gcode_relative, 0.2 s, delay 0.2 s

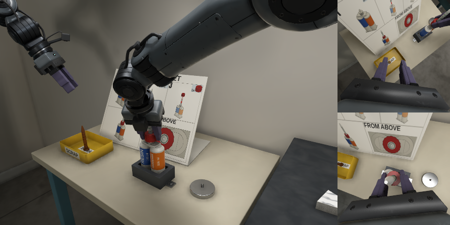R 412 14 945, 45 23 -87, 44 -90 0, 34. L 371 329 1051, 36 -35 -86, -70 -71 0, 34. Base. Camera -12 -398 1234, 73 59 -36, 62 -79 -4

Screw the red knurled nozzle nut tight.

T1 G91 G1 X0.6 Y-0.3 Z-0.6 A-0.1 B0.1 C-24.1 S24.3
